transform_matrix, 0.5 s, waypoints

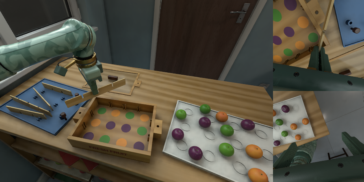R 542 -384 303, 0 0 -100, 0 -100 0, 110. L 476 356 116, 1 1 -100, 50 87 1, 3. Base. Head 26 41. Camera 198 37 456, 68 33 -66, 44 -90 0
right matrix: 1.000 0.000 -0.001 0.542 0.000 -1.000 0.000 -0.384 -0.001 0.000 -1.000 0.303; gripper: 0.110
left matrix: -0.868 0.496 0.011 0.476 0.496 0.868 0.006 0.356 -0.006 0.011 -1.000 0.116; gripper: 0.003
base: 0.000 0.000 0.000
head: 0.455 0.718

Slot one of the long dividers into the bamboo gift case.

right matrix: 1.000 0.000 0.000 0.542 0.000 -1.000 0.000 -0.384 0.000 0.000 -1.000 0.303
left matrix: -0.471 0.882 0.013 0.467 0.882 0.471 0.004 0.291 -0.002 0.013 -1.000 0.114; gripper: 0.000
